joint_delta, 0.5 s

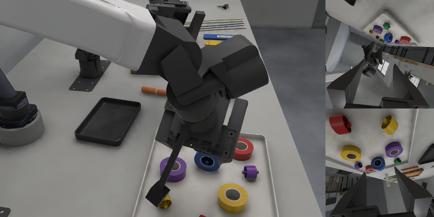R joints 21 14 101 42 59 -48, 410 -99 84, 13 60 -79, -97 23 2, 75. L joints 17 -20 135 8 45 -14, 333 98 155, 35 -85 -39, 88 44 -17, 75. Camera 418 -519 464, -14 81 -56, 99 16 0

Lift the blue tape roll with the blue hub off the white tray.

R512537505445488486500 L464520525414408468500
